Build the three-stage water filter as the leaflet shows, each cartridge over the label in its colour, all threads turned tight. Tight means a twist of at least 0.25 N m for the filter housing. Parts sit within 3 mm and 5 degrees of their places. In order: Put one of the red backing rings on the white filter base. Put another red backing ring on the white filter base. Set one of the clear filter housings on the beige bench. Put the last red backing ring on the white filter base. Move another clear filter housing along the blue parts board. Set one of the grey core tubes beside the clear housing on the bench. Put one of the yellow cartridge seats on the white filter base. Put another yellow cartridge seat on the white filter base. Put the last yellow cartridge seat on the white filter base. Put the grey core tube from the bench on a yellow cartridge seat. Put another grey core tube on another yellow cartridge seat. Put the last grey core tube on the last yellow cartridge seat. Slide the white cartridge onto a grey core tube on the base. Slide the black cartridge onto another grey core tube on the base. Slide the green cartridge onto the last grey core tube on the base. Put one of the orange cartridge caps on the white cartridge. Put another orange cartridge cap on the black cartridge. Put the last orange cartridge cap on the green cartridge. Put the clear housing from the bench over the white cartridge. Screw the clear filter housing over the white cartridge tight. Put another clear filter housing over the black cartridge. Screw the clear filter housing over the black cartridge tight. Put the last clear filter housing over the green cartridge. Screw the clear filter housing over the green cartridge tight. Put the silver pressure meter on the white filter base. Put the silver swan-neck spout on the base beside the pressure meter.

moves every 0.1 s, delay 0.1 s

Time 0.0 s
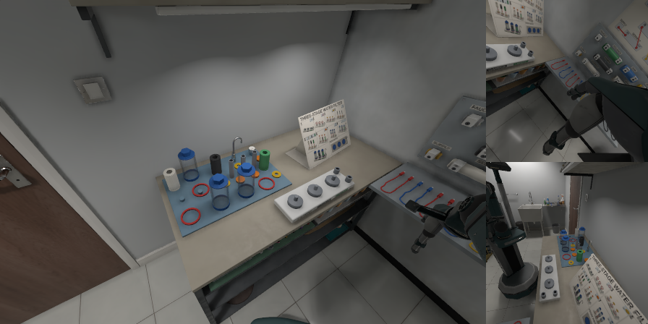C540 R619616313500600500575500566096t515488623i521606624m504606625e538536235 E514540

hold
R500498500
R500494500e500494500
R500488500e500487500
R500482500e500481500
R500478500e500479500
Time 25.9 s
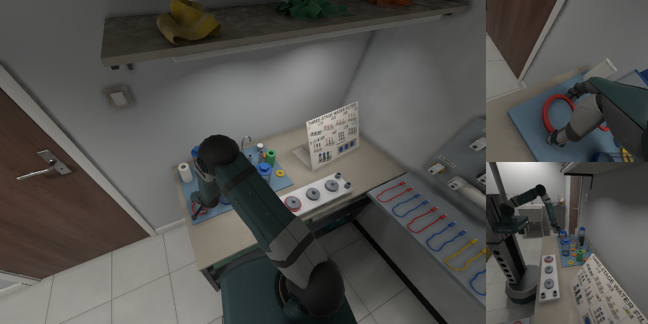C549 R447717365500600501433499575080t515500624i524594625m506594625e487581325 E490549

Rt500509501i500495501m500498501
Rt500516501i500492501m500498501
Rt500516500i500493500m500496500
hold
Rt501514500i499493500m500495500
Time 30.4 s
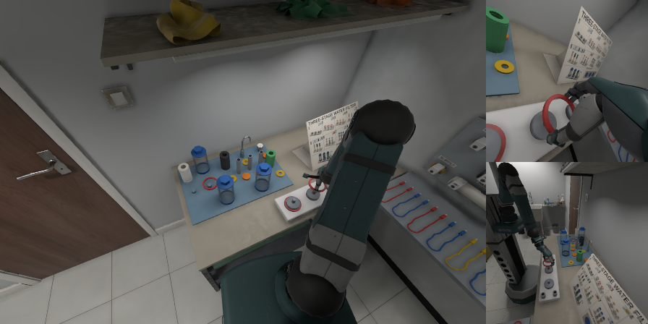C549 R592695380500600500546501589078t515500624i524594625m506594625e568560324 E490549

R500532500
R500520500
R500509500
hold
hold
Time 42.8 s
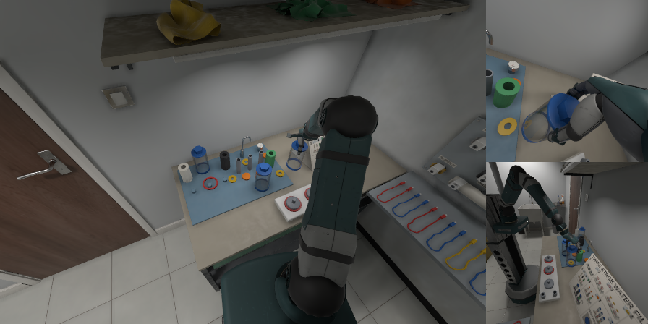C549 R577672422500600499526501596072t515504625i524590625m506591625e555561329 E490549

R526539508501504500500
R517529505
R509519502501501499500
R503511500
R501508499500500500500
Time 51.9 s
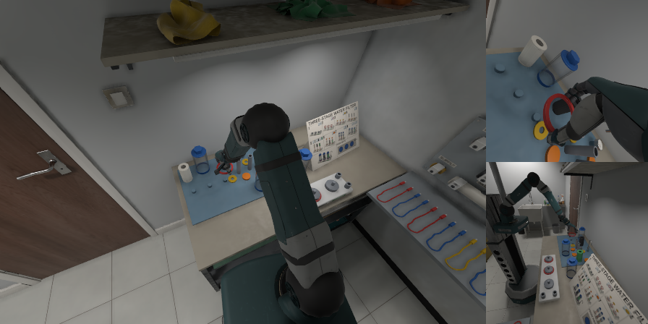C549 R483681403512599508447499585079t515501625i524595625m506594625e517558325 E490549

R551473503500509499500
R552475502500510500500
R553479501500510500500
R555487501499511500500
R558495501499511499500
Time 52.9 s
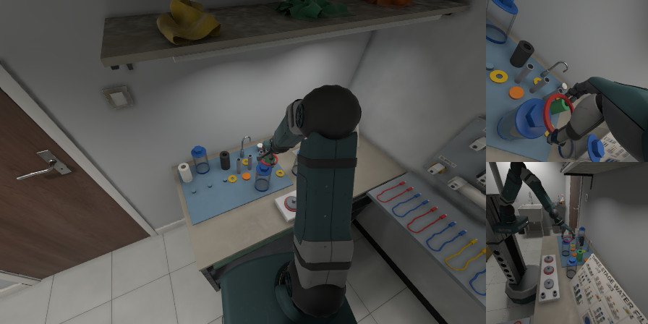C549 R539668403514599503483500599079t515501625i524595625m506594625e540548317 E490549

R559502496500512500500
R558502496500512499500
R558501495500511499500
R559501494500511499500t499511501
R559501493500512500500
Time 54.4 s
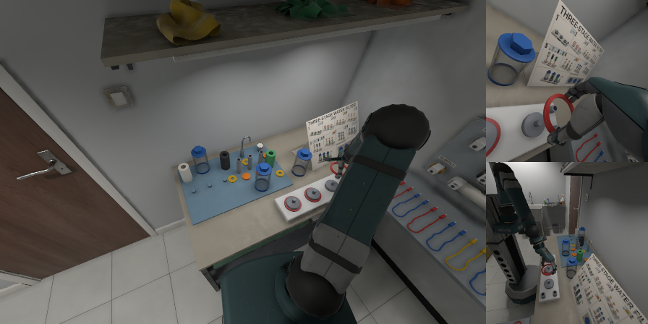C549 R620680392513599494539501592079t514501625i524595626m506594625e575562322 E490549

R501552499
R500546499
R499534499
R500520500
R500509500
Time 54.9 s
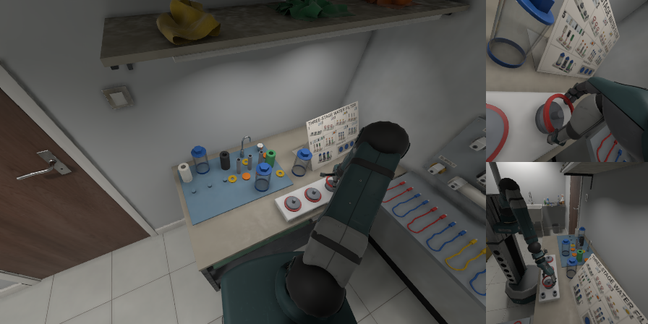C549 R621703392513599494539500592079t514501625i524595626m506594625e580576329 E490549

hold
hold
hold
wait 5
R499502500
R499504500t502510500i499495501
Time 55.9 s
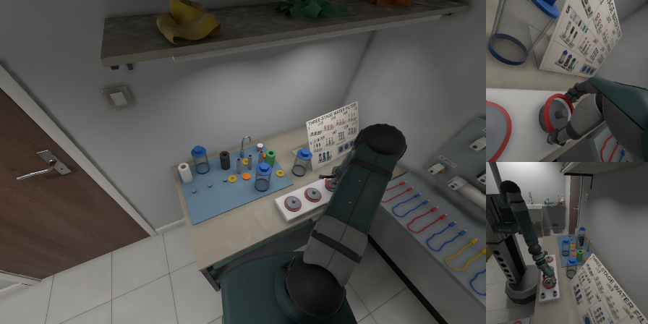C549 R621705392514599494539500592079t514501625i524595626m506594625e581577330 E490549

R500506500
R500508499
R500511499
R500511500
R500510501t499510501
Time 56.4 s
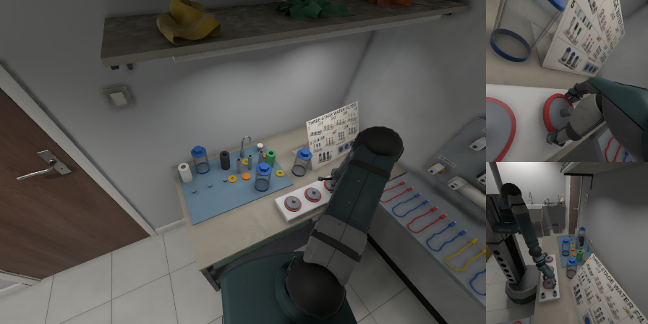C549 R621710392514599494539500592079t516501625i524595626m506594625e581580331 E490549

R500507500
R500503500
hold
hold
Rt500505500i500498500m500497500
Rt501500500i501500500m500499500
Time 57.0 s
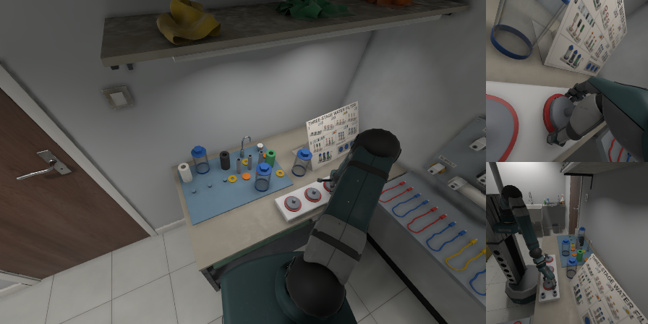C549 R621711392514599494539500592079t515501625i524595626m506594625e582582332 E490549

Rt500498500i500502500m500502500
Rt500496500i500502501m500505500
Rt500493500i499505500m500510500
Rt500492499i500505500
Ri500506499m500505500
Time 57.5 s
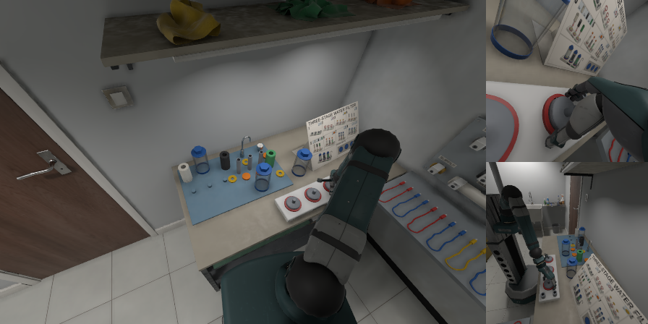C549 R621711392514599494539500592094t515493624i524601626m506603625e582582332 E490549

hold
Ri500501500
hold
hold
R497483500m500499500
R493467501500499500500
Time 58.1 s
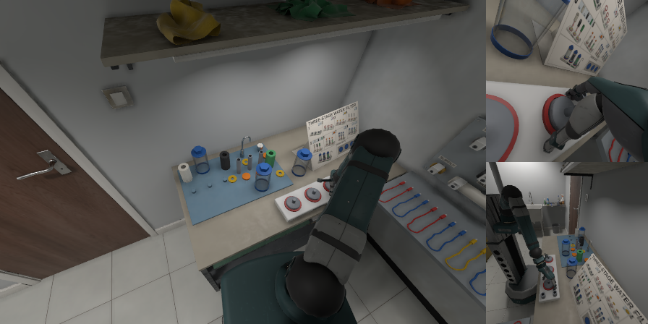C549 R620709392513599494539500592096t515490624i524602626m506604625e581580331 E490549

R481459502501498500500
R470460504501497501500
R463462505500496502500
R460464505500495502500
R459464504500495502500
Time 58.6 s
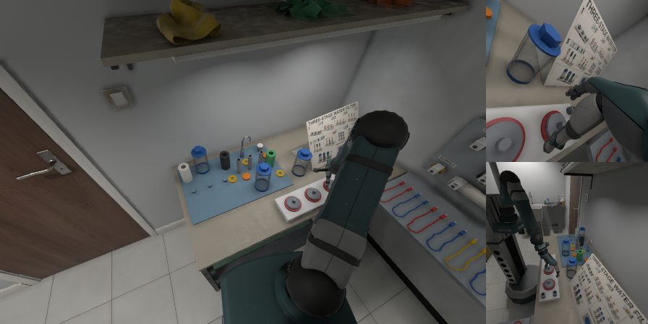C549 R605689394512599496533499594096t515490624i524602626m506603625e570562325 E490549

R458466504500495502500
R455471505501494502500
R452479505501494502500
R449487505500493503500
R446494505500493503500
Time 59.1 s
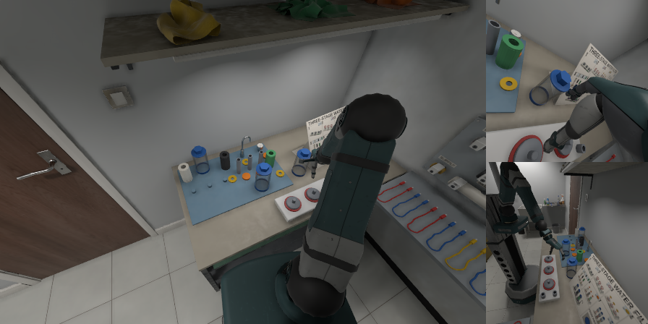C549 R582675396509600499522499597096t515490624i524602626m506603625e557551319 E490549

R445497504500492503500
R445498503500492503500
R444498502500492503500
R444498502500492503500
R444498501500492503500
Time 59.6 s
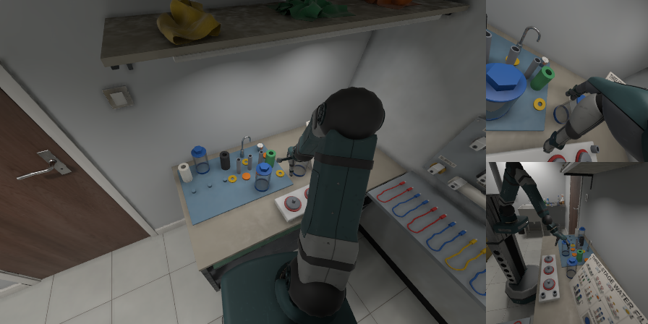C549 R553674398505600500508500600096t515490624i524602626m506603625e546549319 E490549

R445498500500492503500
R449500500500493503500
R455502500500494502500
R468505500500495502500
R480507500500497501500
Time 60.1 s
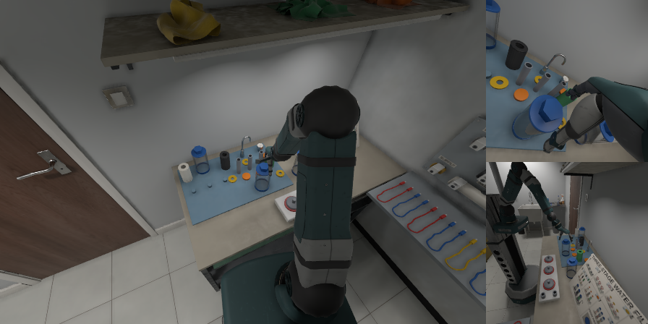C549 R530675398501600500496500600096t515490624i524602626m506603625e537549319 E490549

R491505500
R496502500
hold
hold
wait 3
R500504500
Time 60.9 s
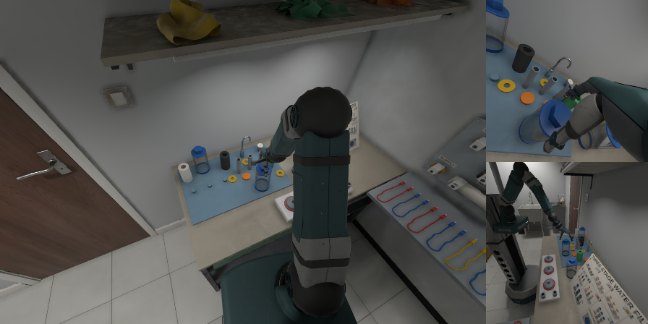C549 R528676398500600500495500600096t515490624i524602626m506603625e535550320 E490549

R501508500
R501511500
R500512500
R500511499
R500511499
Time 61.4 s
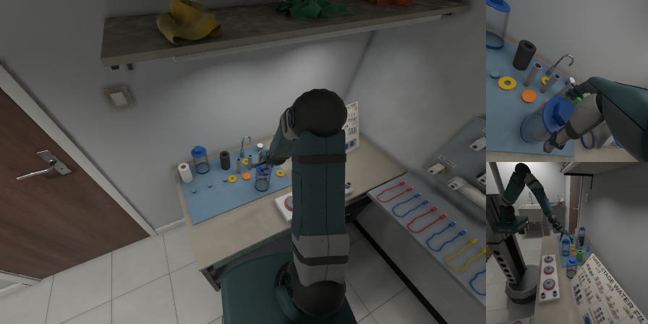C549 R528681398500600500495500600096t515490624i524602626m506603625e535553324 E490549

R500508500
R500506500
R500503500
hold
hold
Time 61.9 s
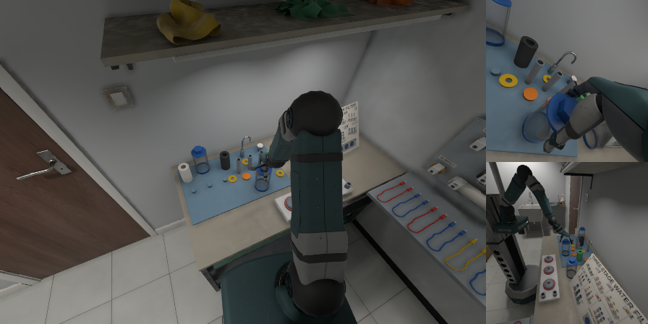C549 R528684398500600500495500600096t515490624i524602626m506603625e535555326 E490549

hold
Rt500514501i500490500m500488500
hold
Rt500513500i500491499m500489500
Rt500503500i500492499m500488500
Rt500504500i500499500m500498500
Rt500518500i500494501m500493499
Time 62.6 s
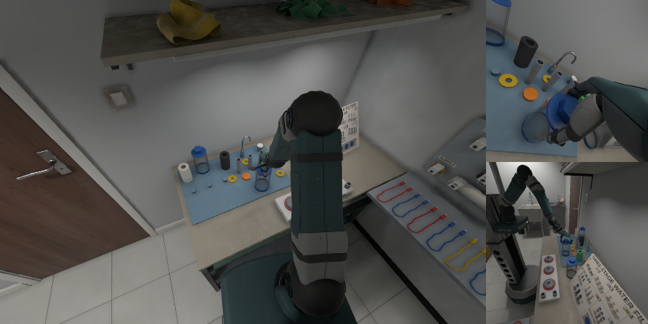C549 R528684397500600500495500600076t515500624i524590625m506590626e535555326 E490549

Rt501534498i499490501m500489498
Rt502536497i499486501m500485498
Rt502535496i499482500m500481498
hold
Rm500481497
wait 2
R490488497500498500500
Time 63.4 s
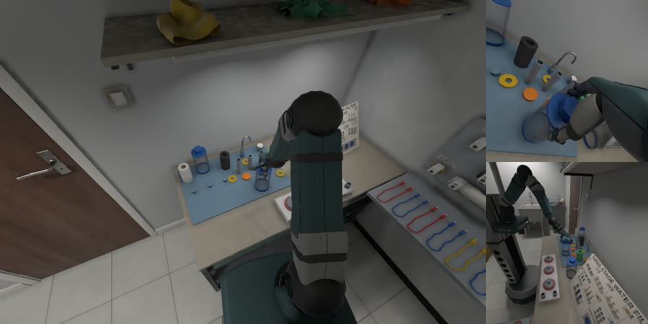C549 R528684398500600500495500600072t515504625i524591626m506591625e535555326 E490549

R477478492500495500500
R462482487500492500500
R452493483500489500500
R447499482500488500500
R446500481500487500500
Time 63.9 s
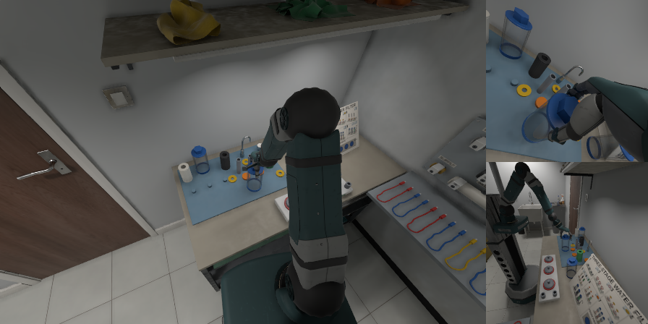C549 R511678392500600500481500598072t515504625i524591626m506591625e527550319 E490549

R445500479500487500500
R445500479500488500500
R446500479500488501500
R446501477500488501500
R446500476500487500500
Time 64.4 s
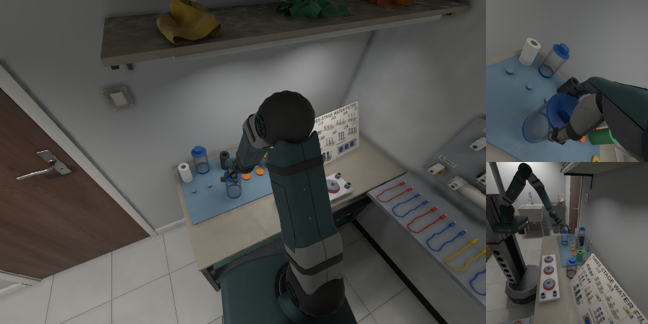C549 R484678382500600500460500591072t515504625i524591626m506591625e516550315 E490549

R446500476500487500500
R446500475499488500500
R447501475499488501500
R452503476500489501500
R458505478500490501500
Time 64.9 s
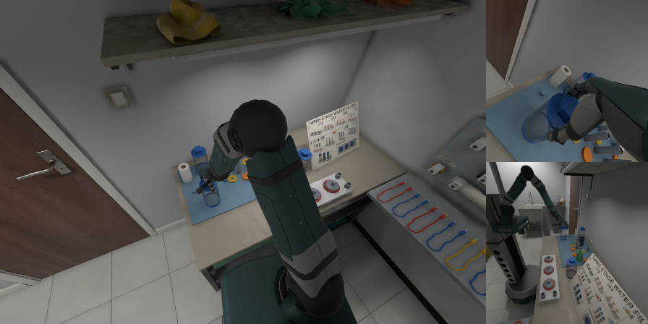C549 R457679370500600500440500580072t515504625i524591626m506591625e504552311 E490549

R471508485500493500500
R484510491
R493509496500499501500
R498506498
R499503499
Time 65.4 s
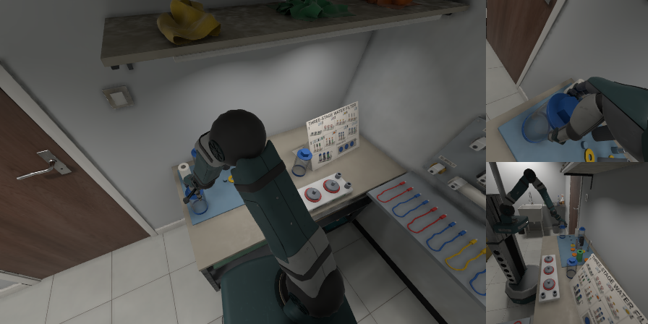C549 R446684364500600500433500575072t515504625i524591626m506591625e498556312 E490549

hold
hold
Rt502526498i498487500m500486499
Rt501509500i499496500m500495500
Rt500499500i500501500m500501500
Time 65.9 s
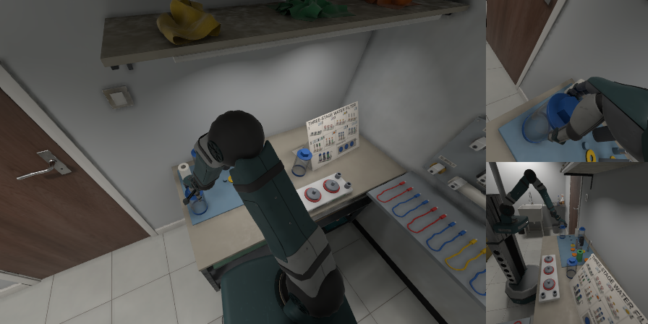C549 R446684364500600500433499575072t515504625i524591626m506591625e498556312 E490549

Rt500497500i501503500m500503500
Rt500496500i501505500m500505500
Rt500490500i500512499m500513500
Rt500489499i500509500m500510500
Rt500492499i499505500
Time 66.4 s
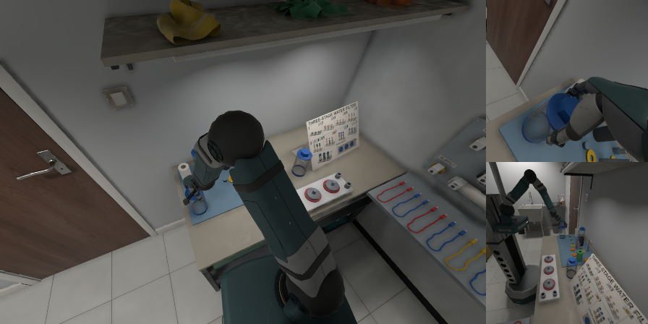C549 R446684364500600500433500575091t515495625i525601625m506600626e498556312 E490549

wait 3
Rt500501500
hold
hold
R500488500
R500476500
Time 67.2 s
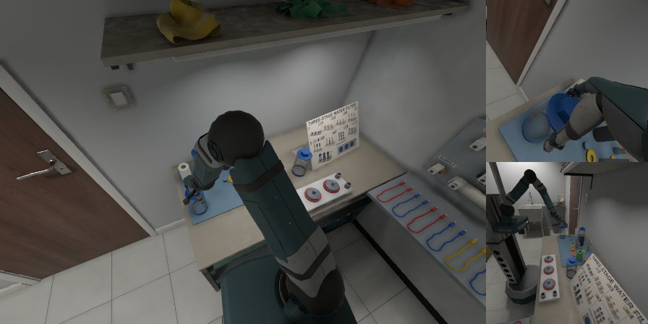C549 R446683364500600500433500575096t515491624i524603625m506604625e499555311 E490549

R501470500
R501473500
R500480500
R499487500
hold
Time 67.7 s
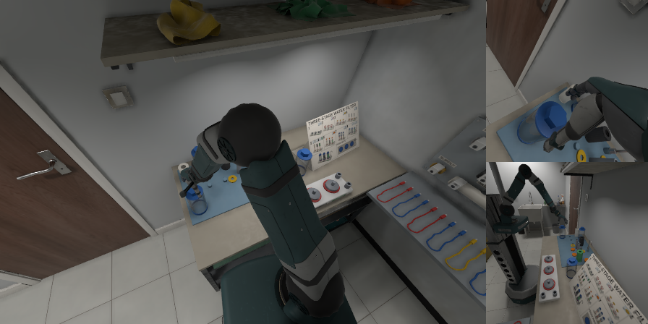C549 R446671364500600500433500575096t515491624i524603625m506604625e504548305 E490549

R500498501
hold
hold
R512500513500504500500t500508501i500495500m500494500
R524501528500508500500t500515501i500488500m500488500
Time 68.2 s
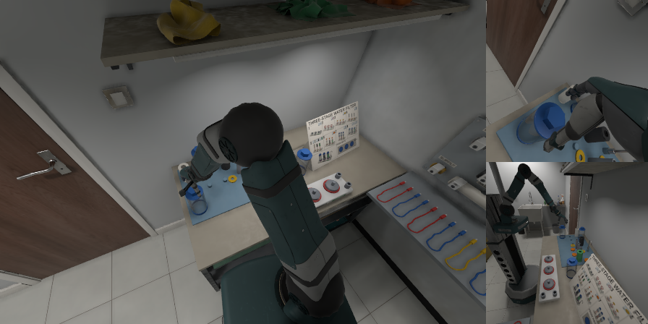C549 R448670366500600500435500576095t516492624i524602626m506603625e505548306 E490549

R533504537500510500500i500489500
R537506540500511500500t499511500i500490500m500488500
R539508541500511500500t499511500i500489500m500488500
R540508542500511500500t500513500i500489500m500488500
R541508542500511500500t500511500i500490500m500488500
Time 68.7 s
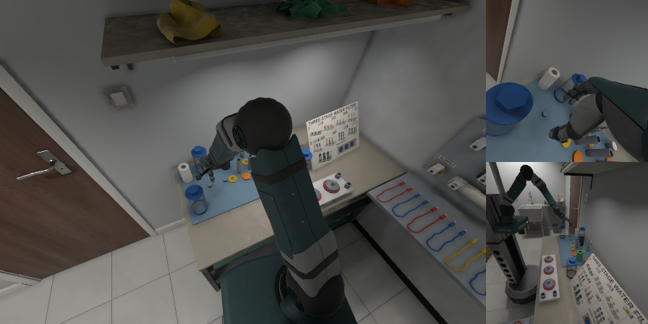C549 R466674386500600500451500587056t515512625i524583626m506583626e511552316 E490549

R542507541500511500500t500501500i500499500m500499500
R542508540500510500500t501510498i500494499m500494498
R542508540501510500500t500500499i500498500m500498500
R542508539501510500500t501512498i500492499m500492499
R543508538501509500500t500499501i500497501m500497501
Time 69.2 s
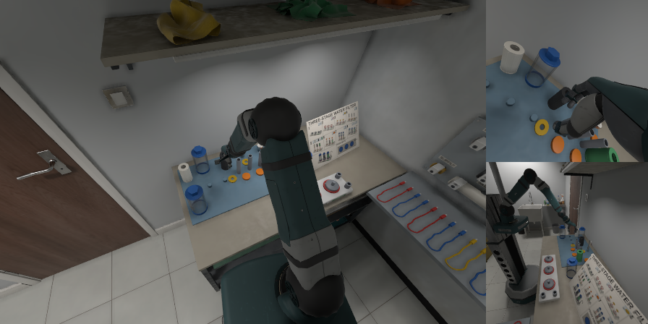C549 R487678407500600500469500595040t515521624i524576625m506575625e518558326 E490549

R544508538500509499500t500508499i500495499m500497499
R543508537500509500500t499496501i500501500m500501500
R540509534501508500500i500501500
R535510529501507500500
R526510520500505500500t500497500
